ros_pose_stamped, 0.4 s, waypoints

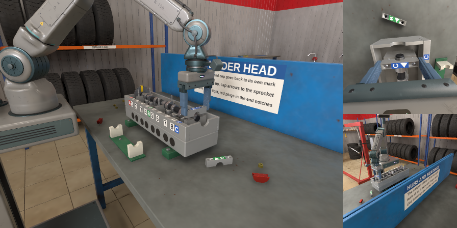R 481 -400 958, 1 -1 -100, -100 0 -1, 83. Base. Camera 78 -841 1156, 54 77 -34, 82 -57 -1
pose: {position: {x: 0.4812, y: -0.4004, z: 0.9582}, orientation: {x: 0.707, y: -0.707, z: 0.005, w: 0.000}}
gripper: {position: 0.0828}
base: {forward: 0.0000, left: 0.0000, turn_left: 0.000}

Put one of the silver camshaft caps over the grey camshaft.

pose: {position: {x: 0.4813, y: -0.4005, z: 0.9495}, orientation: {x: 0.707, y: -0.707, z: 0.006, w: 0.000}}
gripper: {position: 0.0729}
base: {forward: -0.0001, left: 0.0000, turn_left: 0.000}
